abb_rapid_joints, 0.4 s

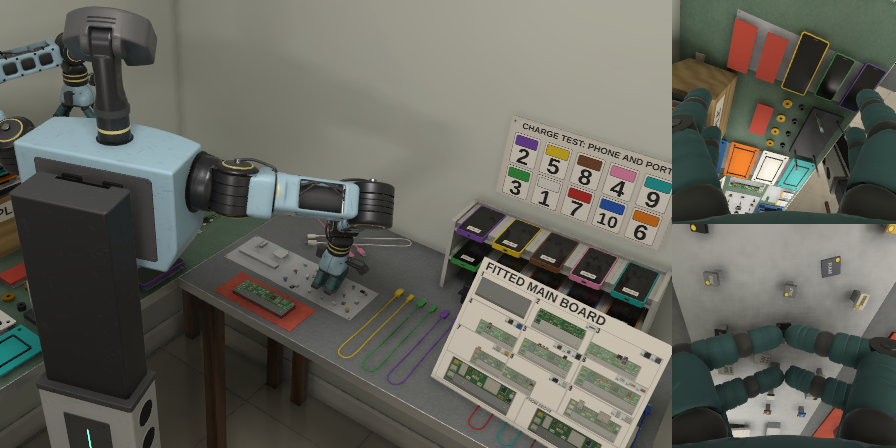R joints 75 70 -115 95 -93 47 36, 406 -362 856, 3 13 -99, -98 19 0, 1, tips 19 -8 108, 19 8 109, -19 8 108, -19 -8 108. L joints 116 73 -103 113 101 -98 130, 419 319 1177, 0 0 -100, 0 -100 0, 112, tips 19 66 131, 19 -66 131, -19 -66 131, -19 66 131. Torso joints 822. Base. Camera -1015 -670 1982, 83 18 -53, 25 -96 7
T_ROB_R: MoveAbsJ [74.6,70.2,-114.7,95.4,-93.1,46.7,36.0], vmax, fine, tool0;
T_ROB_R: g_MoveTo 0.6;
T_ROB_R: Set_thumb [18.6,-8.4,108.5];
T_ROB_R: Set_index [18.6,8.4,109.2];
T_ROB_R: Set_middle [-18.6,8.0,108.2];
T_ROB_R: Set_ring [-18.6,-7.9,108.3];
T_ROB_L: MoveAbsJ [115.5,73.3,-102.5,113.2,101.4,-98.1,129.9], vmax, fine, tool0;
T_ROB_L: g_MoveTo 111.7;
T_ROB_L: Set_thumb [18.6,66.1,131.0];
T_ROB_L: Set_index [18.6,-66.1,131.0];
T_ROB_L: Set_middle [-18.6,-66.1,131.0];
T_ROB_L: Set_ring [-18.6,66.1,131.0];
Set_torso [821.8];
Set_base [0.0,0.0,0.0];

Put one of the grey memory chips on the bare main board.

T_ROB_R: MoveAbsJ [76.0,72.1,-114.3,100.6,-94.7,50.2,25.6], vmax, fine, tool0;
T_ROB_R: g_MoveTo 0.0;
T_ROB_R: Set_thumb [18.6,-8.1,108.0];
T_ROB_R: Set_index [18.6,7.6,108.8];
T_ROB_R: Set_middle [-18.6,8.0,108.1];
T_ROB_R: Set_ring [-18.6,-7.9,108.2];
Set_base [0.0,0.1,0.0];
